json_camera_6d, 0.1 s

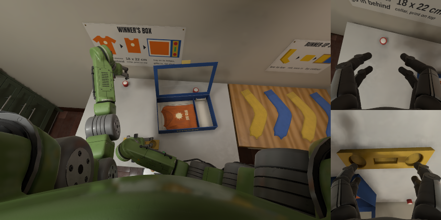R -153 185 815, 2 7 100, -100 -6 3, 126, tips 19 -72 146, 18 72 147, -18 72 147, -18 -72 146. L -279 -206 815, -5 8 100, 99 -12 6, 64, tips 18 40 147, 18 -40 146, -18 -40 147, -18 40 147. Base. Camera 867, 0 -44 -90
{"right": {"position": [-0.153, 0.185, 0.815], "rotation": [-0.065, 0.995, -0.073, -0.998, -0.063, 0.028], "gripper": 0.126, "thumb": [0.019, -0.072, 0.146], "index": [0.018, 0.072, 0.147], "middle": [-0.018, 0.072, 0.147], "ring": [-0.018, -0.072, 0.146]}, "left": {"position": [-0.279, -0.206, 0.815], "rotation": [-0.124, -0.990, 0.072, 0.991, -0.120, 0.060], "gripper": 0.064, "thumb": [0.018, 0.040, 0.147], "index": [0.018, -0.040, 0.146], "middle": [-0.018, -0.040, 0.147], "ring": [-0.018, 0.040, 0.147]}, "base": [0.000, 0.000, 0.000]}

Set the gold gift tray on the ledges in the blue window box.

{"right": {"position": [-0.150, 0.186, 0.823], "rotation": [-0.065, 0.995, -0.072, -0.998, -0.064, 0.028], "gripper": 0.126, "thumb": [0.019, -0.072, 0.146], "index": [0.018, 0.072, 0.146], "middle": [-0.018, 0.072, 0.147], "ring": [-0.018, -0.072, 0.146]}, "left": {"position": [-0.279, -0.206, 0.815], "rotation": [-0.124, -0.990, 0.072, 0.991, -0.120, 0.060], "gripper": 0.065, "thumb": [0.018, 0.039, 0.147], "index": [0.018, -0.040, 0.146], "middle": [-0.018, -0.040, 0.147], "ring": [-0.018, 0.040, 0.147]}, "base": [0.000, 0.000, 0.000]}
